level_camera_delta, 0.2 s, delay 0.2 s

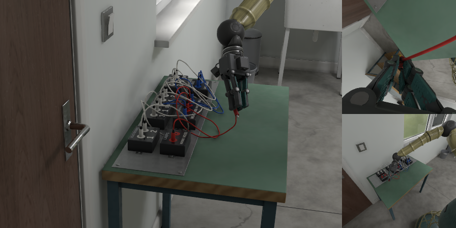R 214 615 1491, 8 74 -67, 87 28 41, 12. Camera 802, 1 40 92, 100 -2 0

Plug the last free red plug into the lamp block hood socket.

R426496533534472527488
